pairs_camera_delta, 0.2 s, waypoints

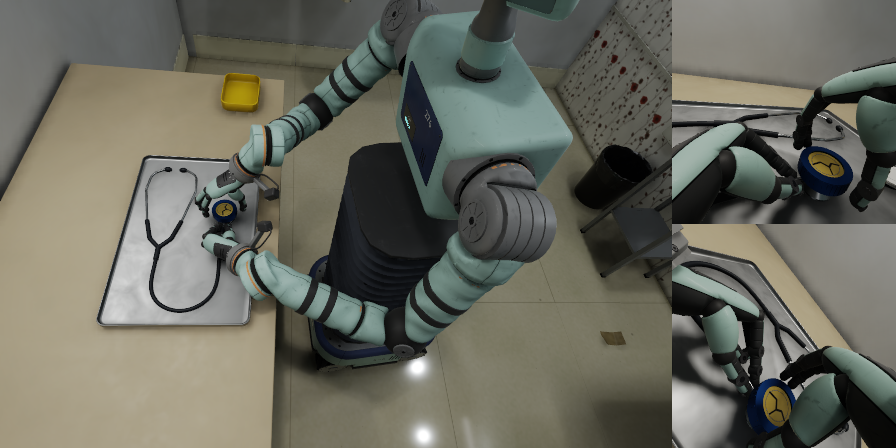R -246 -32 846, -13 53 84, -96 12 -23, 64, tips 13 1 104, 18 78 106, 3 77 105. L -248 8 843, -12 -42 90, 99 2 14, 0, tips 13 -33 105, 13 -46 106, 5 -37 62. Base. Camera 1561, 13 -53 -83

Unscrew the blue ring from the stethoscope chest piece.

R: position x=+0 y=+0 z=+0 grip=-1 thumb thumb_x=+0 thumb_y=-1 thumb_z=+1 index index_x=+0 index_y=+0 index_z=+0 middle middle_x=+0 middle_y=+0 middle_z=+0 | L: position x=+0 y=+0 z=+0 thumb thumb_x=+7 thumb_y=-43 thumb_z=-30 index index_x=+11 index_y=+42 index_z=-32 middle middle_x=+0 middle_y=+0 middle_z=-3 | base forward=+0 left=+0 turn_left=+0.0
